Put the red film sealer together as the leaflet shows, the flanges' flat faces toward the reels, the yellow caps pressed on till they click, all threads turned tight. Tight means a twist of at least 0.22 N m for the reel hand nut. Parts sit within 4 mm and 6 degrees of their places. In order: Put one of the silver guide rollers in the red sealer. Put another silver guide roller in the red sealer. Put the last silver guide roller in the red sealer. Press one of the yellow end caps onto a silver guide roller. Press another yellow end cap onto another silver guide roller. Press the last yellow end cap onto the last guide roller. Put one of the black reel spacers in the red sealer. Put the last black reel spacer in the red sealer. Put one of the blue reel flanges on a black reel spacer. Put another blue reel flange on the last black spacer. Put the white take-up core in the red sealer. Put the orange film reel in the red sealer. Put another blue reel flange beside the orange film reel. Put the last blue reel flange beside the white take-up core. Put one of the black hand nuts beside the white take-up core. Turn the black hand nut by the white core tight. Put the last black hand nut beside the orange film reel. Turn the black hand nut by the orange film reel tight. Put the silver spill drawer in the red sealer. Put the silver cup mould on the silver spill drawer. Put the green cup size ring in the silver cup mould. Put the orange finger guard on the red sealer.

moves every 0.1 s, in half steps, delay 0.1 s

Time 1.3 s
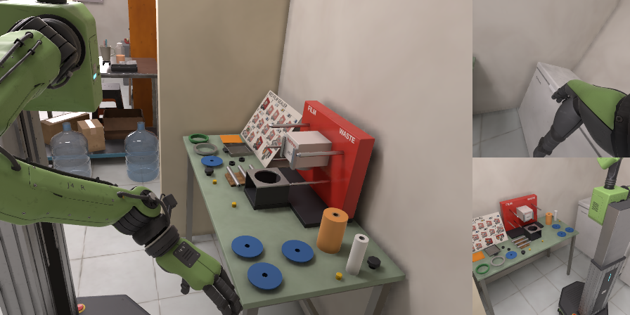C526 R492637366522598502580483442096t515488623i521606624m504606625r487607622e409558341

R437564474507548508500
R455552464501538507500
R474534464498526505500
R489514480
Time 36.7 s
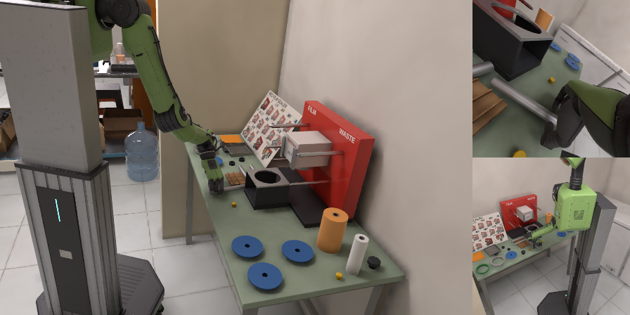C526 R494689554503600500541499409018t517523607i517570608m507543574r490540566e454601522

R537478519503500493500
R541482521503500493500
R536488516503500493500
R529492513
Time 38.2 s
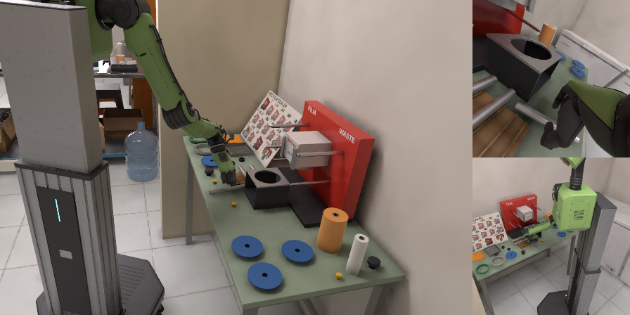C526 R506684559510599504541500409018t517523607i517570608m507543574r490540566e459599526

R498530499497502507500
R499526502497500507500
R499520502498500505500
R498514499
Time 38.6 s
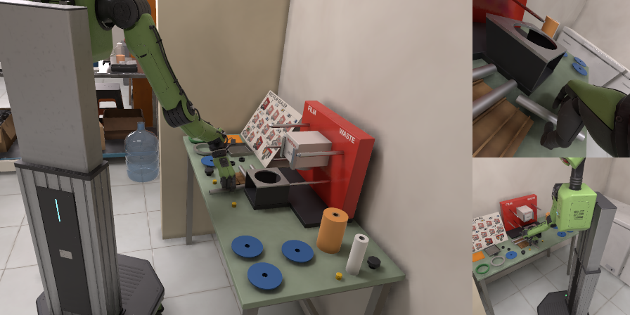C526 R506691559504600502541500409018t517523607i517570608m507543574r490540566e458600533

R498506499499500502500
R498502499
R500500500
hold
Rt500505500i500496500
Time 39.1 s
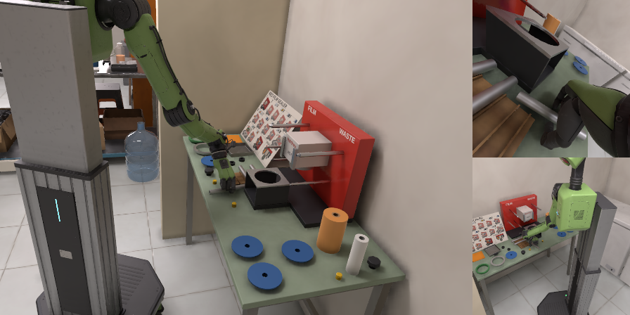C526 R506692559504600501541500409018t517523607i517570608m507543574r490540566e458600534

Ri500495500
Ri501495500
Rt500502500i501495500
Rt500502500i501495500
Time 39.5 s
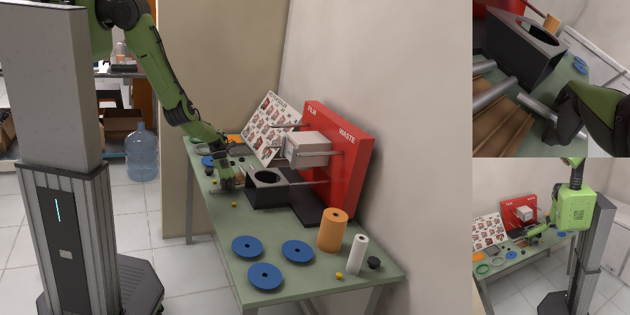C526 R506692559504600501541500409010t517528607i518564608m507543574r490540566e458600534

Rt500502500i500495500
Rt500503500i499500500
Rt500504500
Rt501502498i501496498
Ri501494498m500500498r500500498
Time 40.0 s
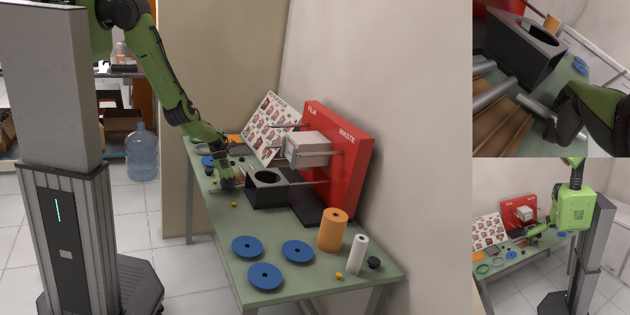C526 R506691559504600501541500409006t517531607i518562608m507543574r490540566e458600534

Rt500502498i501493498m500500497r500500497
Rt500504498m500500497r500500497
Rt500505498i501493497m500500497r500500497
Rt500505497m500500497
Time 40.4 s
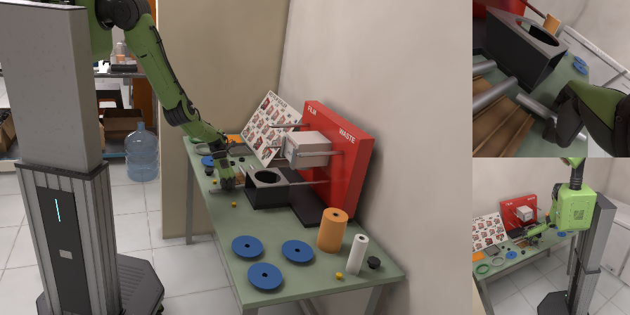C526 R506691559504600501541500409006t518531607i518561608m507543571r490540563e458600534

Rt500506497i501492496m500500497r500501498
hold
R500492500t500507496i502491495m500501498r500501498
R500480500499500497500
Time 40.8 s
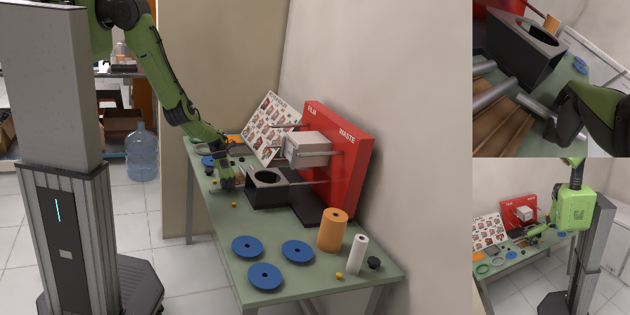C526 R506691559504600501541500409006t518531607i518561608m507543567r490541560e458600533

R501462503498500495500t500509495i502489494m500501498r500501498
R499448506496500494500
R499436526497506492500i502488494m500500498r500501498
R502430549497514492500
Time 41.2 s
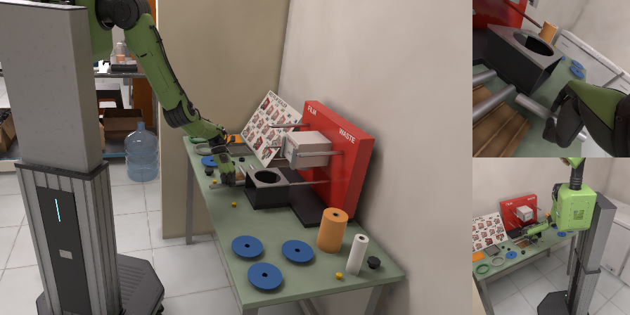C526 R506682560507600499540496409007t518531607i518560608m507545565r490542558e459599529

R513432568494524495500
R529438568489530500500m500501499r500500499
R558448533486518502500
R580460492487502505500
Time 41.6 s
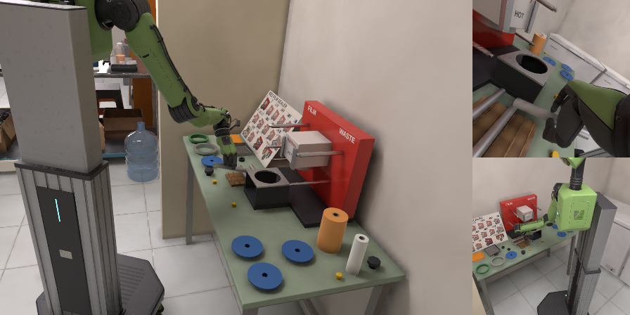C526 R509670572510599494525491404007t518531607i518560609m507545564r490543557e463597541

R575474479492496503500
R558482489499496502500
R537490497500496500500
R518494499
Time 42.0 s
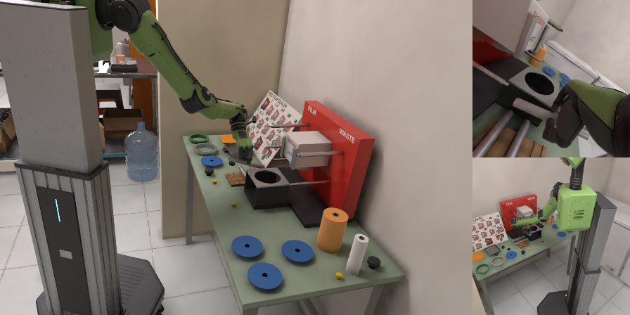C526 R525663570507599487526486404007t518531607i518560609m507545563r490543556e472590548

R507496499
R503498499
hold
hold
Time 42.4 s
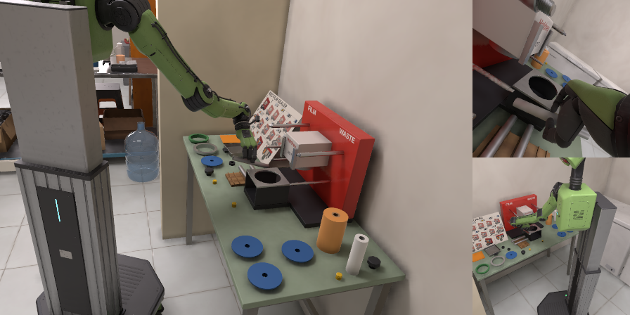C526 R527663570507599488527486405007t518531607i518560609m507545563r490543556e472590548

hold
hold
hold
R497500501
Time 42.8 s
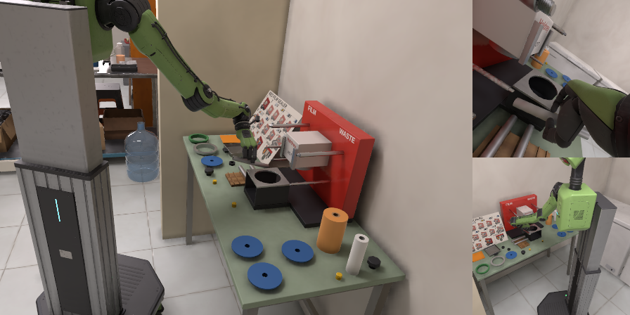C526 R527663570508599488527486405007t518531607i518560609m507545563r490543556e472590548

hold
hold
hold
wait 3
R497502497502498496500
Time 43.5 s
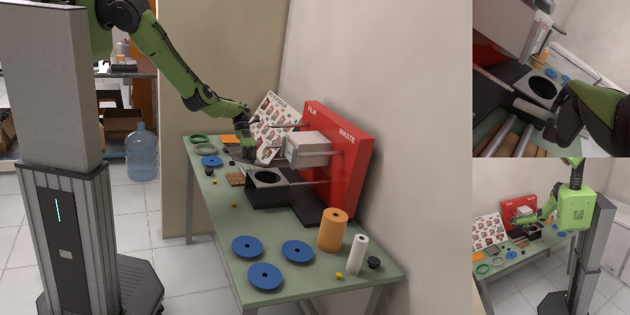C526 R527663570507599488527486405007t518531607i518560609m507545563r490543556e472590548

R493504492504494491500
R486508487508492488500
R479510484509492489500
R471512482509490489500
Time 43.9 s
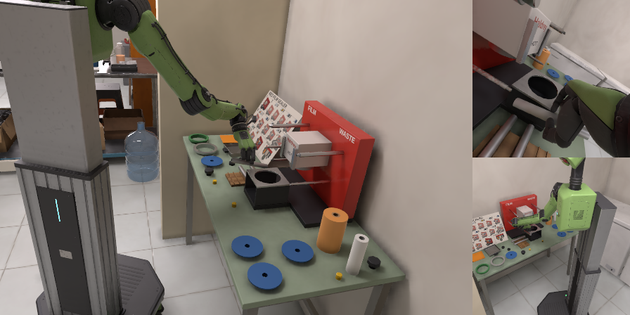C526 R525664568515599492530488405007t518531607i518560609m507545563r490543556e470593539

R464514482511490490500
R457516478512490492500
R452518476511490496500
R451520478509492500500
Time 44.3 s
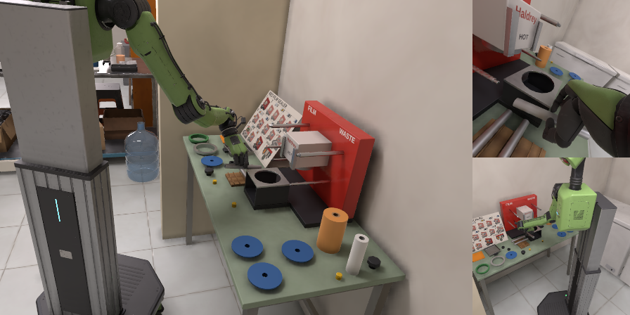C526 R517667564521598501537493407007t518531607i518560609m507545563r490543556e465595524

R454524479507494503500
R462530483504496506500
R469534486501498507500
R476536489499500508500
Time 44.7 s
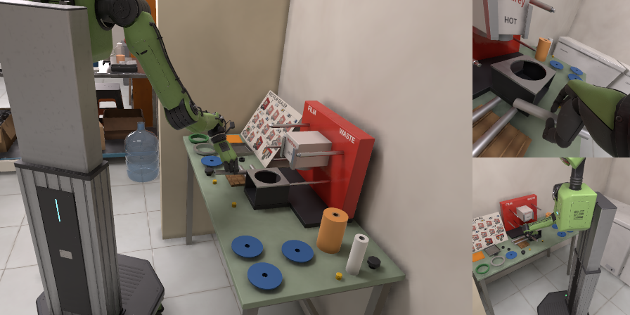C526 R508673559519598506541498409007t518531607i518560609m507545563r490543556e461597518

R483534494499500508500
R488532497499500508500
R492532499499500508500
R498530499497500507500
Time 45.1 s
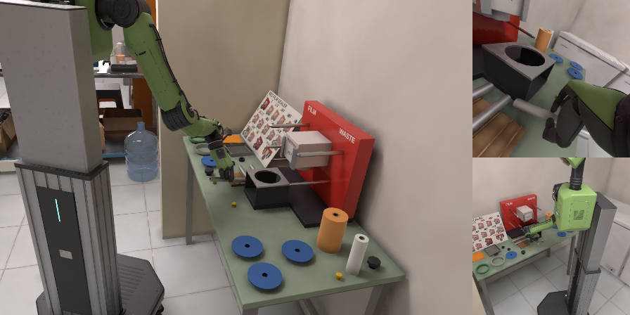C526 R504681558513599505541499409007t518531607i518560609m507545563r490543556e458599521

R502526501497500507500
R500524500498500505500
R499522502499500506500
R499518502
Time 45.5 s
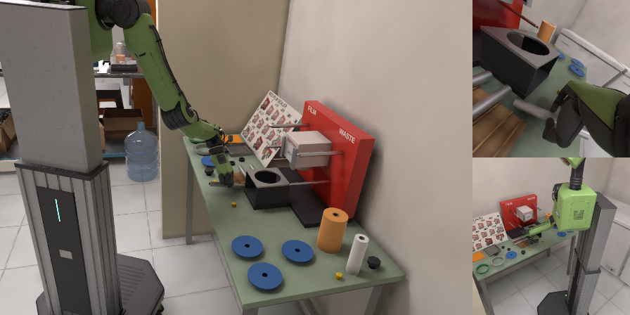C526 R504687558508600503541499409007t518531607i518560609m507545563r490543556e458600527

R500516500498500504500
R501514498498500504500
R500510500498500504500
hold
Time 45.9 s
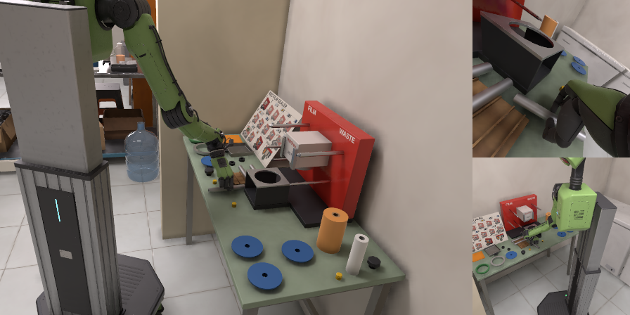C526 R504690558505600502541500409007t518531607i518560609m507545563r490543556e457600530

hold
hold
R500500500t499505497i501494497
Rt500500499i500499500
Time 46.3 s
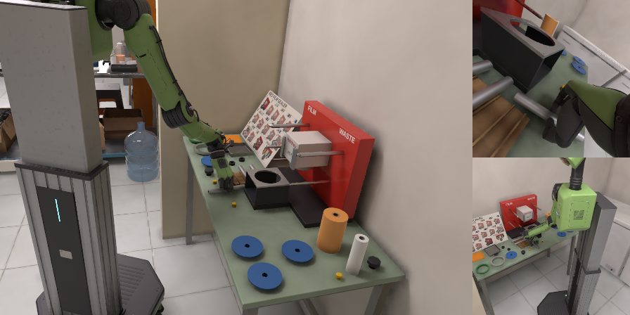C526 R504690558505600502541500409007t518531608i518560609m507545563r490543556e457600530

R499500502t500498500i500501500
Rt500496501i500503500
Rt500496500i500505499
Rt500495500i499508499m500499504r500499503
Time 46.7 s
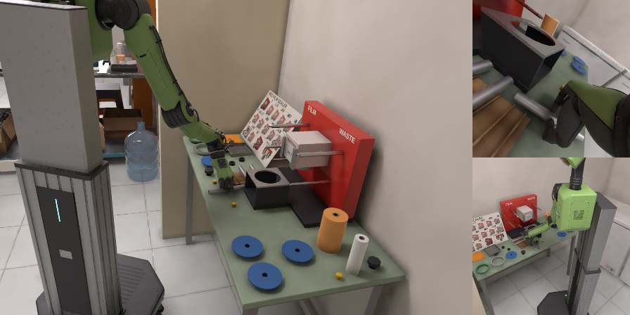C526 R504691558505600502541500409011t517528608i518562609m507545563r490543556e457600530

Rt500498499m500498507r500498506
Ri499503500m500498507r500498507
Rm500500506r500499505
Rr500500504
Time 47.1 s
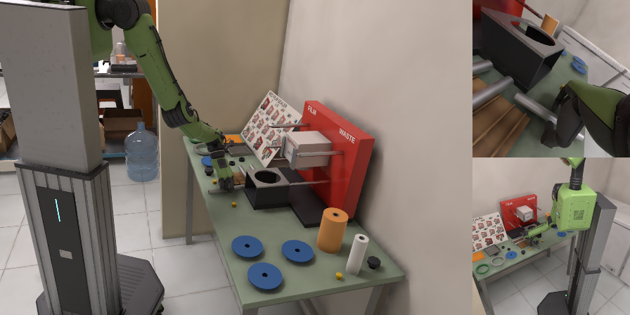C526 R504691558505600502541500409016t518525607i517569608m507543571r490540563e457600530

R502500501r500500502
R504504502m499500501
R505506504499500502500
R503508503
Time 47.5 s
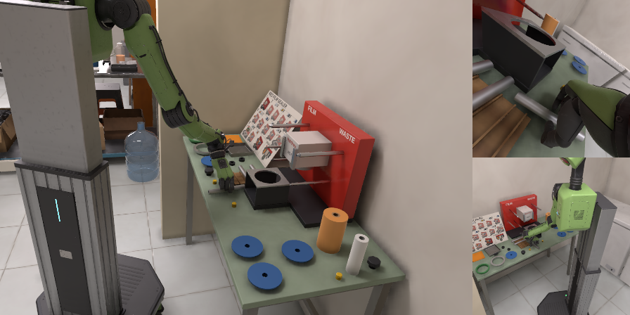C526 R505691558504600502541500409016t518525607i517569608m506544573r490540565e458600532

R502506501499502502500m500500501r500500501
R500502500
R500500500500500500500
hold
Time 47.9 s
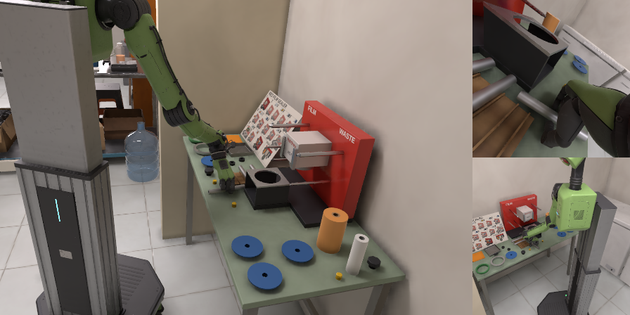C526 R505692559503600501540500408016t518525607i517569608m506544574r490540566e458600534

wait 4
Rt500505500i501495500
hold
Ri501495500
Ri500495500
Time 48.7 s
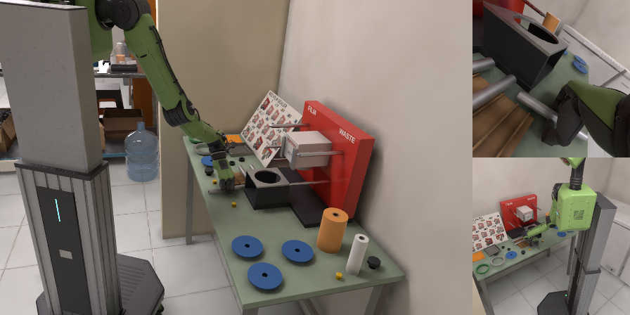C526 R505692559503600501540500408010t518529607i518565608m506544574r490540566e458600534

Rt500501500i500495500
Rt500499500i501494500
Rt500501498i501497498m500500499r500500499
Rt500506497i501494496m500500497r500500497
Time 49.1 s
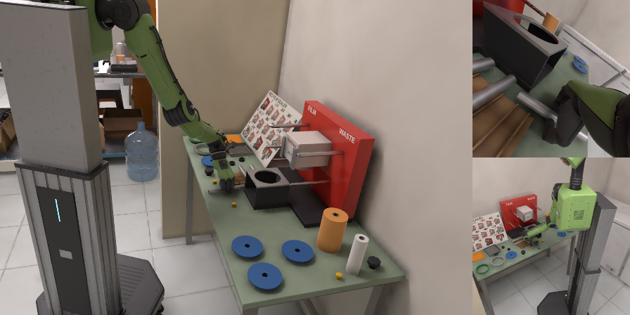C526 R505692558503600501540500408008t518529607i518560609m506544574r490540566e458600534

Rt501510495i501492495
Rm500500497r500500497
Rt501510496i502489495m500500497r500500497
Rm500500497r500500497
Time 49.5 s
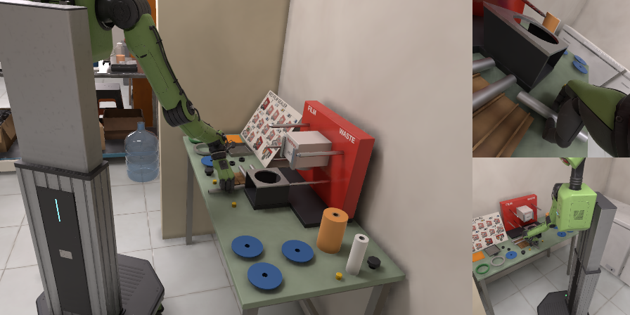C526 R505692559503600501540500408006t518531606i518561608m506544571r490541563e458600534

Rm500500497r500500497
hold
Rm500500497r500501497
hold
